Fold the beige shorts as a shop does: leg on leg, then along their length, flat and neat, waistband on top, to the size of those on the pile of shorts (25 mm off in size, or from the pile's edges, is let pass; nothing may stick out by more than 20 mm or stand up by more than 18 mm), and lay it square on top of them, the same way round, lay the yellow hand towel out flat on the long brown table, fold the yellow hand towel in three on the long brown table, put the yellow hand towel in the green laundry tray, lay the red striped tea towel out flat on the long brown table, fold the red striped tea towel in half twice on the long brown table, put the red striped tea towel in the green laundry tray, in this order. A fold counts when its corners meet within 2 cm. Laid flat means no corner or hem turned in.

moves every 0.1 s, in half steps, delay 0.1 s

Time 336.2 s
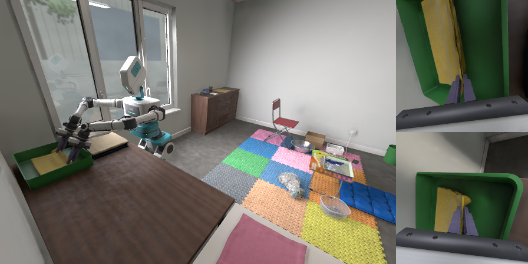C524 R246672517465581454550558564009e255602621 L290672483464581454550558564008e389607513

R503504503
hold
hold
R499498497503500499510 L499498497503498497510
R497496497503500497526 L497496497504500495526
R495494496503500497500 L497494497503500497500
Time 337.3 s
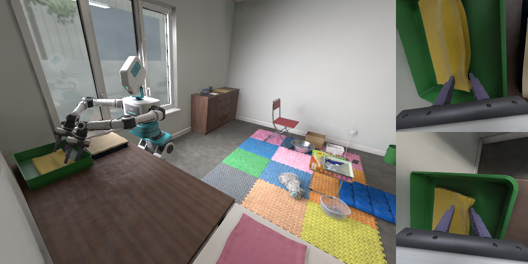C524 R247670518469587461553550569045e256601618 L291670484470587460553550568045e387605514

R512474513510500491500 L511474517509500493500
R511462511509500493500 L510464513509500493505
R508458512508500495500 L509458510508500495500
R507456509507500494500 L507456509507500494500
R508452512507500494500 L509450510507500492500
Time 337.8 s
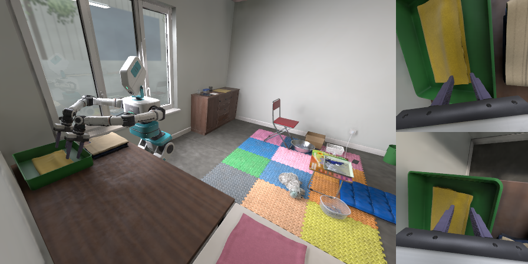C524 R250662522476592469556539573048e257596618 L294662488475592469556540573050e386601515

R510444513508500495503 L508444512509500493500
R510440513508500495500 L510440513508500495500
R511440511509500493500 L510440513507500494500
R508440512509500493500 L510440513507500492500
R508444512508500495500 L508444514509500493500
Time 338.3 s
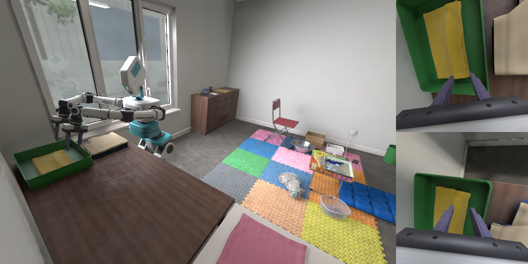C524 R252647526481595476558531575051e259590617 L297647491481595476558531575050e383593518

R505466508 L505466508
R501490503503500499500 L501490503
R500500500
hold
R497504497497500501487 L497502497497500501487
